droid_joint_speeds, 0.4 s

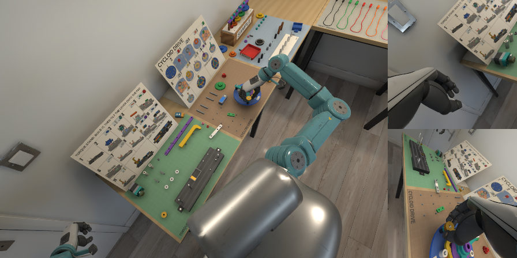R joints 136 114 -109 98 107 -81 -52, 348 -551 91, -1 0 -100, 79 61 -1, 17, tips 14 29 124, 24 62 125, 6 62 125. L joints 122 67 -105 104 85 -57 23, 571 318 143, -1 0 -100, -95 30 1, 16, tips 15 -31 125, 24 -63 126, 7 -63 126. Torso joints 211. Base. Camera 156 47 916, 36 -33 -87, -83 -55 -13

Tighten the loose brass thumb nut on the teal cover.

[-0.23, 0.32, 0.15, 0.93, -1.41, 0.38, 2.66, 0.98, 0.000, 0.000, 0.000, 0.000, 0.000, 0.000, 0.000, 0.000, 0.000, 0.00, 0.00, 0.00, 0.00, 0.00, 0.00, 0.00, 0.83, 0.000, 0.000, 0.000, 0.000, 0.000, 0.000, 0.000, 0.000, 0.000, 0.001, 0.000, 0.000, 0.000]
